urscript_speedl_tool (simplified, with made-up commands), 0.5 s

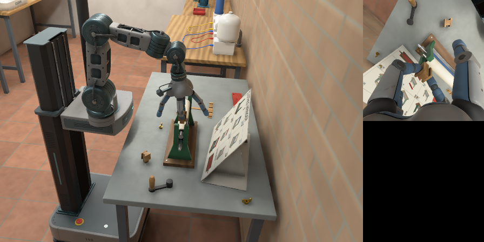R 40 671 1067, 14 99 -1, 9 0 100, 24, tips 0 -21 157, 98 0 156, 0 22 157, -98 0 156. Base. Camera 1693, 3 55 83, 100 -5 0

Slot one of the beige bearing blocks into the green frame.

speedl(in_tool([0.004, -0.001, 0.013, -0.02, 0.01, -0.01]), a=5)
rq_move(239)
set_thumb([0.000, 0.000, 0.000])
set_index([0.000, 0.000, 0.000])
set_middle([0.000, 0.000, 0.000])
set_ring([0.000, 0.000, 0.000])
set_base([0.000, 0.000, 0.000])
